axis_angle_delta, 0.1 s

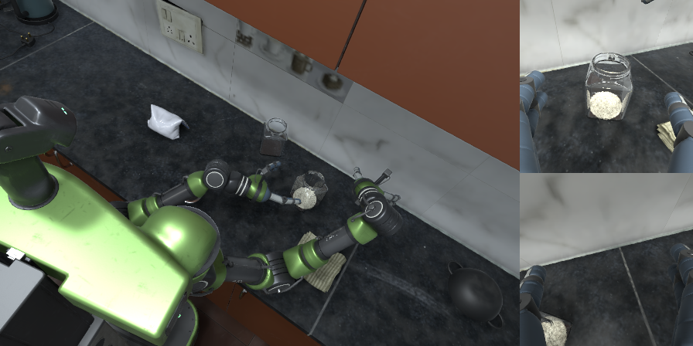R 596 -610 1084, 76 -31 -58, -38 -93 0, 126, tips 0 -75 146, 12 74 147, -12 74 147. L 516 -349 1017, 71 -64 -29, -66 -75 0, 126, tips 0 73 146, 12 -71 147, -12 -71 147. Camera -123 -361 1942, 56 9 -82, 37 -92 15

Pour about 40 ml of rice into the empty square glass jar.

right position: 0.0 0.0 0.0; thumb: 0.0 0.0 0.0; index: 0.0 0.0 0.0; middle: 0.0 0.0 0.0
left position: 1.2 -1.3 -1.9; rotation: 0.64 0.67 -0.37 1.4; gripper: 12.0; thumb: 0.0 -0.4 0.0; index: 0.0 0.4 0.0; middle: 0.0 0.4 0.0
